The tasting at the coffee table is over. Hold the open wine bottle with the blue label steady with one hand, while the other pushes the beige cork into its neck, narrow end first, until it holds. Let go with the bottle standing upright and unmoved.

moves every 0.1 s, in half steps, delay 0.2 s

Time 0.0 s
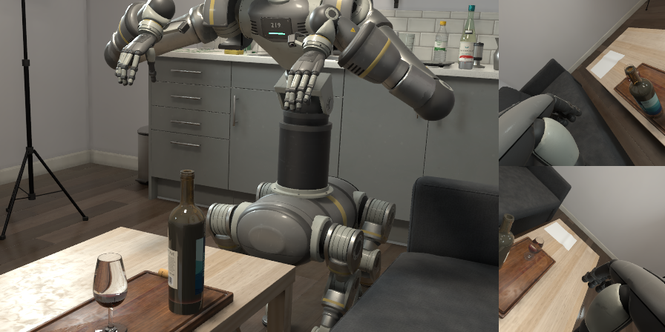C513 R434540643500600500454500411081t513490603i518589604m503590605r489590602l476588586e404529724 L529544592500600500546500589081t513510603i518411604m503411605r489410602l476412586e608543615

hold
R500506500 L500506500
R499516498502500499500e497514497 L499516498502500499500e498514496
R499520498e493520492 L500520500e496522491
R498510496500500500500e493514492 L499510498500500500500e496516491
R498494501 L500494500e500502496
L502492504498500501500e502496499
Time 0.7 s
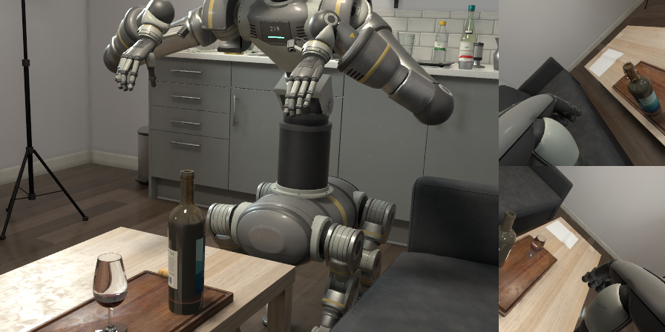C513 R434543642501600501454501411081t513490603i518589604m503590605r489590602l476588586e403532723 L529548592501600501546499589081t513510603i518411604m503411605r489410602l476412586e607546614

L501500502
hold
hold
Lm500503500
Li498500500m500520498r500513501l500504502
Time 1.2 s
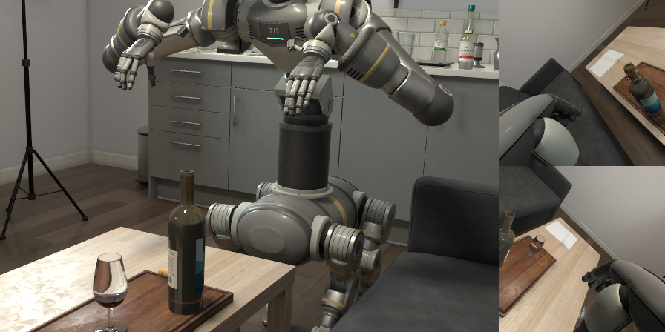C513 R434542643500600501454501411081t513490603i518589604m503590605r489590602l476588586e403531723 L529547592500600500546500589081t513510603i518411604m503411605r489410602l476412586e607545614

Li496500500m501543483r500537494l502524506
Li496500500m502547463r502553471l505549493
Li497500500m501530463r502541456l506550469
Lm501511477r502520464l504529462
Ll501507471
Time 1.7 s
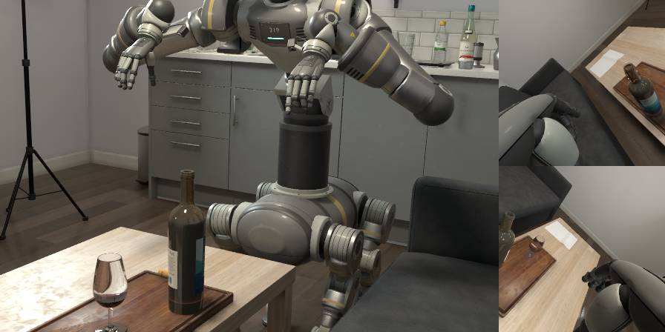C513 R434542643500600501454501411081t513490603i518589604m503590605r489590602l476588586e403531723 L529547592500600500546500589062t513510603i514411604m505461573r491463577l481460580e607545614

Lm500501495l500500490
Lr500500496l501500496
Rt500498500i500503499m500501500 Lr500499496l500500498
Rt500492496i500509495m500506497r500503499l500501499 Lr500500498l500500498
Rt499486492i500517490m500513492r500509495l499506496 Lr500500499l500500499
